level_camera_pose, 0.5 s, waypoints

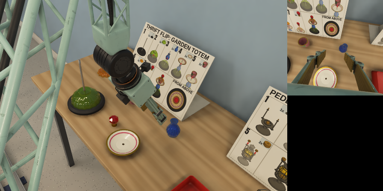R 38 678 718, 34 89 31, 65 1 -76, 85. Base. Camera 807, 1 64 77, 100 -1 0
R510670429534589531565501424085 B500500500

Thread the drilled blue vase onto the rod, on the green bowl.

R530671429538588529561500421085
